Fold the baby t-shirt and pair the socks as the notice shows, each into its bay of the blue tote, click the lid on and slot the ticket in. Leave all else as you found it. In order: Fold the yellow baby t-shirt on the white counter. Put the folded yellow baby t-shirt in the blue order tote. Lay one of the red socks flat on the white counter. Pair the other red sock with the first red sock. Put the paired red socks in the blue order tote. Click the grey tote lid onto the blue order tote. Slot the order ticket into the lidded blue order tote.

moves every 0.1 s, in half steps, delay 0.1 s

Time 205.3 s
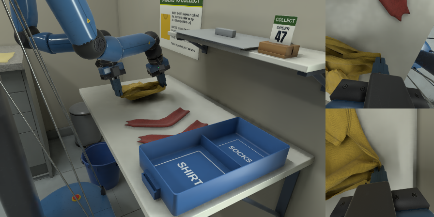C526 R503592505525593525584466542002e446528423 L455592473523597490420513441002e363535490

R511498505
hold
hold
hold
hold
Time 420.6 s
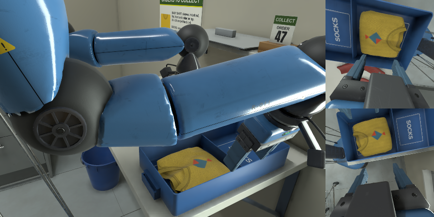C526 R543572342483593532588500547071e476523302 L517578380500600500411500453073e437519387

R489502509485500492503 L476486537502498500496
R487504514485500492500 L473488541
R484504518485500492504 L471490546502500498495
R480504522485500492500 L469490550502500496500
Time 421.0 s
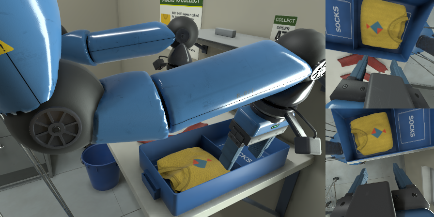C526 R541572344488597523588500547071e474523303 L512574388501600501412501453063e431521389

R479504525485500492505 L466492554502500498496
R477504527485500492500 L464492558502500498500
R475504531485500492500 L463492561502500498496
R474504533485500492500 L461494563502500498500
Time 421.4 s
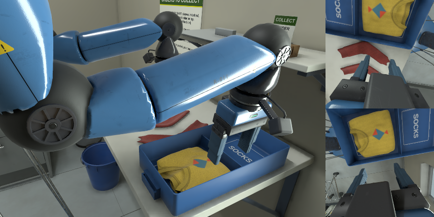C526 R537573349494599511589500547076e470524305 L505572400503600501412504453054e424524392

R472504533485500492500 L461494565502500498496
R472504535487500493500 L461496565502500498500
R472506535487500493503 L461496565502500498497
R472504533487500493500 L463498563502500498500
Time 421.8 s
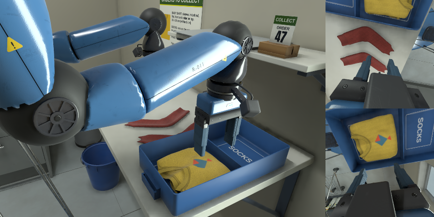C526 R531574357500600500589500546076e468524308 L496571414506600502412506453046e416525394

R473504531489500495504 L464498558502500498497
R477504531491500495500 L468498554
R479502527493500495500 L473500545502500500500
R486500516496498498500 L485500526
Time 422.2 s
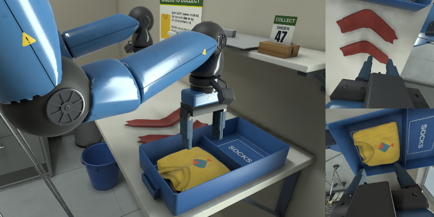C526 R525576364505599491589500546080e468523312 L488571427507600503412508453040e412526395

R496500504 L495498509
R500500498500500500500
hold
R500500500
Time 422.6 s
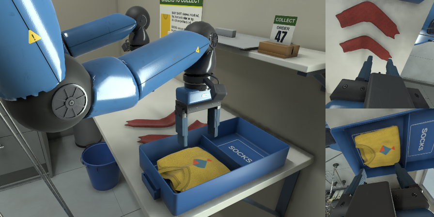C526 R523576366506599489588500547080e467523313 L486571431507600503412508453040e411526395

hold
R500500502500504500500
R501502506500512500500
R501504508502518500496
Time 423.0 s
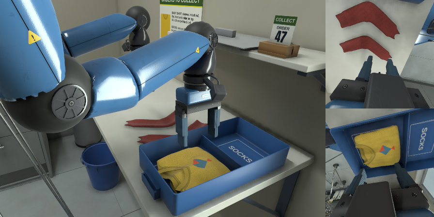C526 R524576366506599489589500546080e468523313 L487571431507600504412508453040e411526395

R501504510502522500500 L500500500
R501504512502524500494
R502506514504526500500
R500508514504528500493
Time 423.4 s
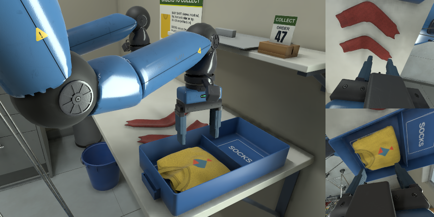C526 R524577369504599489595499531078e469523315 L487571431507600504412508453040e411526395

R500506514502530500500
R502506514502530498497
R502506516504532498500
R502508516504534500497
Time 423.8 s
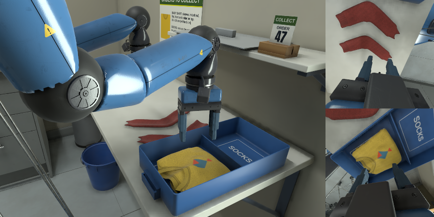C526 R524578372503600491600498509068e470522317 L486571431507600504412508453040e411526395

R502506516502534500500
R502506516502534500497
R500508516504536500500
R500508516504536500497
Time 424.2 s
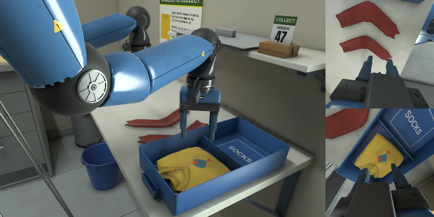C526 R525580375501600492599498483062e472521319 L487571431507600504412508453040e411526395

R502508516504534500500
R502508516504534498497
R502506518504536498500
R502506516502534500497
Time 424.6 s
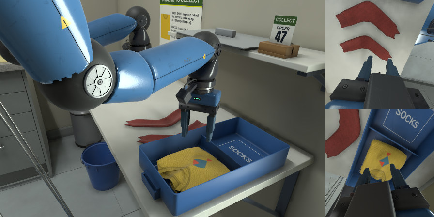C526 R525582379500600495590497457056e473520321 L487571431507600504412508453040e411526395

R502508516502534500500
R502508516504532500497
R502506516504530500500
R500506514502530500500
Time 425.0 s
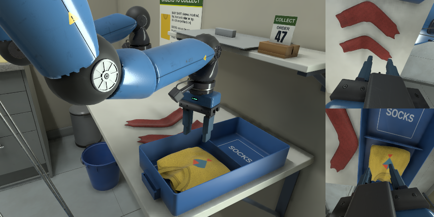C526 R525584383499600497576498435050e475519323 L487571431507600504412508453040e411526395

R499506512502530500500
R501506512504526498496
R502504514504524498500
R499504512502522500500
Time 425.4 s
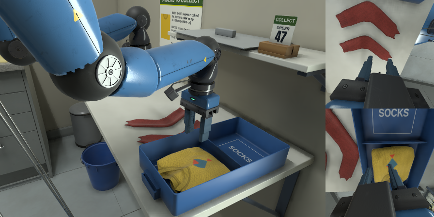C526 R526585386500600499560499420046e476518324 L487571431507600504412508453040e411526395

R501504510502520500500
R501502506502514500500
R500500502500506500500
R500500500500502500497
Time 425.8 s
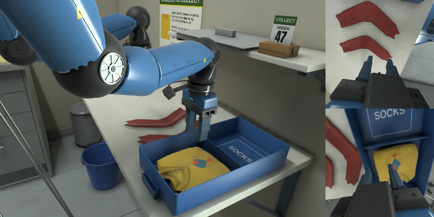C526 R526586388500600500548500412046e476518326 L487571431507600504412508453040e411526395

R500500498500500500497
R498500498500500500497
R498500500500500500497
R500500500
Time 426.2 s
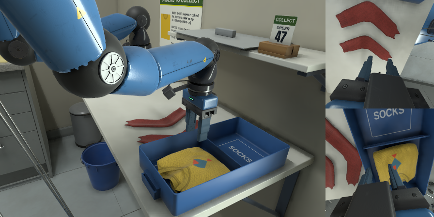C526 R526586388500600500547500412044e476518326 L487571431507600504412508453040e411526395

hold
hold
hold
R500506500
R500514500
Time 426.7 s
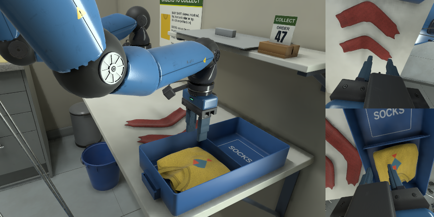C526 R526586388500600500547500412043e476517326 L487571431507600504412508453040e411526395

R500520500
R502520502
R502522500
R502524500
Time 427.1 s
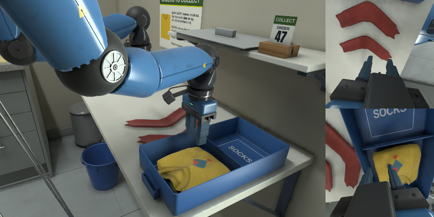C526 R526590388500600500547500412043e477517326 L487571431507600504412508453040e411526395

R500526502
R500526502
R500528500
R502526500
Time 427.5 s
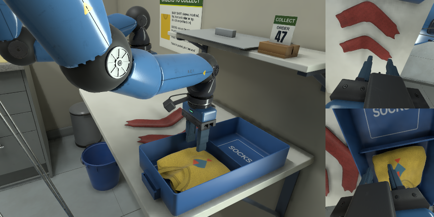C526 R526596388500600500547500412043e478516328 L487571431507600504412508453040e411526395

R502524500
R502522500
R500520500
R500516502
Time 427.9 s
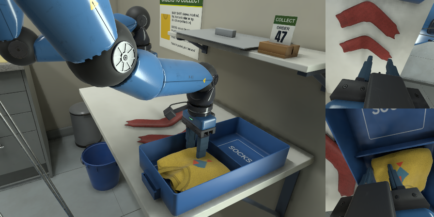C526 R527602388500600500547500412043e480515330 L487571431507600504412508453040e411526395

hold
R500502500
hold
hold
L500500500
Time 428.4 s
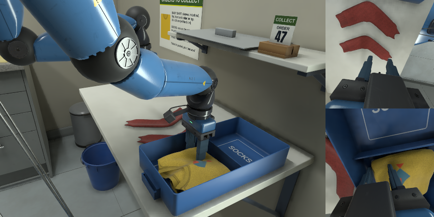C526 R527604388500600500547500412043e481514331 L486571431507600504412508453040e411526395

R500502500500500500496
hold
R500502500500500500492
R500502498
R502500496500500502496
hold
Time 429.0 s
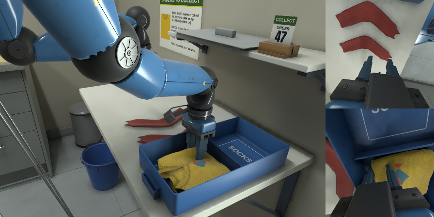C526 R527604388500600500547499412035e481514331 L486571431507600504412508453040e411526395

R502502498500500500497
R502502496
R502502496
R502502496
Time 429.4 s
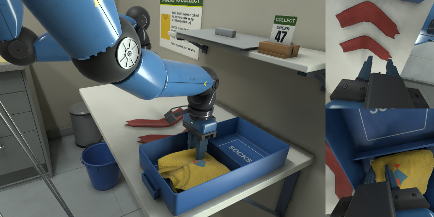C526 R527604387500600499547499412028e481514331 L486571431507600504412508453040e411526395

hold
hold
R502502498500500500506
hold
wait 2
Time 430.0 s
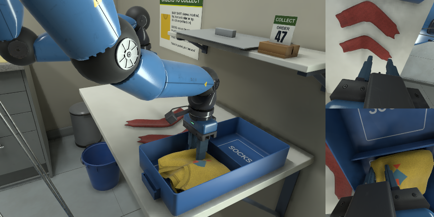C526 R527604387500600500547500412028e481514330 L486571431507600504412508453040e411526395

R500500498500500500505
R498498500
R498496502
R496486502
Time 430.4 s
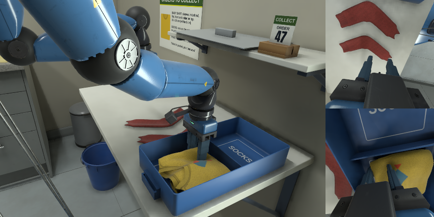C526 R527604387500600500547500412039e481514330 L486571431507600504412508453040e411526395

R496476504
R498466504
R498458502
R498458500
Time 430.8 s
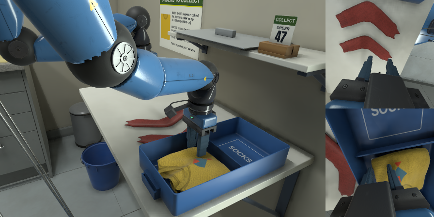C526 R527599388500600500547500412039e479515329 L486571431507600504412508453040e411526395

R500464500
R500480498
hold
hold
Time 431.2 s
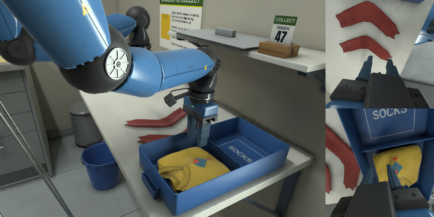C526 R527592388500600500547500412039e478517327 L486571431507600504412508453040e411526395

hold
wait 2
L500500498 B500501499
R500498498 L500500496 B501503499
R502498496 L499500494500498500500 B501504499
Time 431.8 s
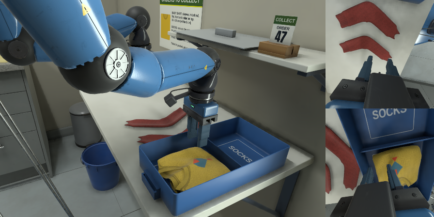C526 R527592388500600500547500412039e478516327 L487571431507600504412508454040e411526395

R501500494500498500500 L499500494 B501504498
R501502494 L499500494 B501505498
R501500492 L499498490 B501506498
R501498492 L499500488500498500500 B501506497
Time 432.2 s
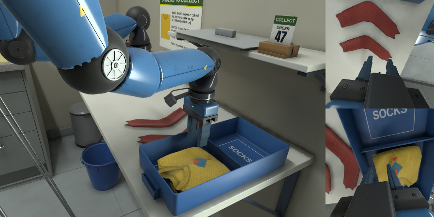C526 R527592388500600500547500412039e477517328 L486571431507600504412508453040e410526396

R501498490500498500500 L499500488 B502507496
R501500488 L501500488 B502509497
R501502488 L500500486500498500500 B502510497
R503500488500498500500 L498500486 B502510496
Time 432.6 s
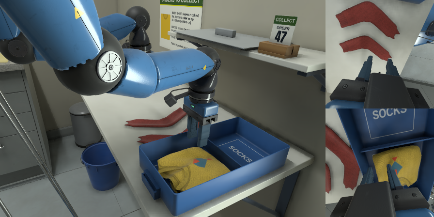C526 R527592388500600500547500412039e475518329 L486571431507600504412508453040e409526399

R503498488 L498498484 B503510495
R502500486500498500500 L500498482500498500500 B503511495
R502500484500498500500 L502500480 B503512495
R502500484500498500500 L500500482500498500500 B503513495
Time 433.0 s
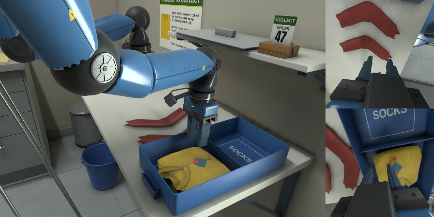C526 R527592388500600500547500412039e473519330 L486571431507600504412508453040e408526403

R502500484500498500500 L498500482500498498500 B503513494
R502500484500498500500 L498500480500498498500 B503514494
R504498481500498500500 L499500478500498500500 B503515494
R504498479500498500500 L499500476500496500500 B504515494
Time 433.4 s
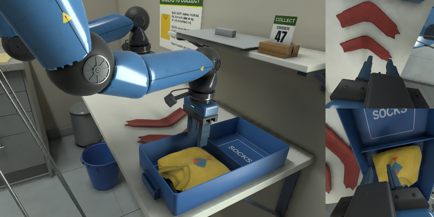C526 R527592388500600500547500412039e471520332 L486571431508600504412509453040e406526408

R504500479500498500500 L499500476 B504515493
R504500481500496500500 L501500476500498500500 B504515493
R504500479 L501500476 B503516493
R504500479500498500500 L499498476500498500500 B503516494
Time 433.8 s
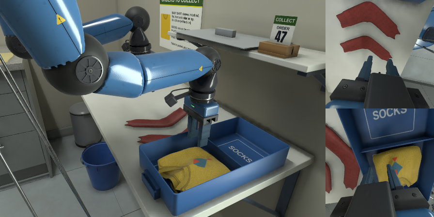C526 R527591388500600500547500412039e468521335 L487571431508600504412509453040e405526414

R502500480500498500500 L497498476498496500500 B504516493
R502498480500496500500 L497500476498496500500 B504516493
R503500477 L501500476500498500500 B504517493
R505500477498498500500 L501500474500498500500 B504517493
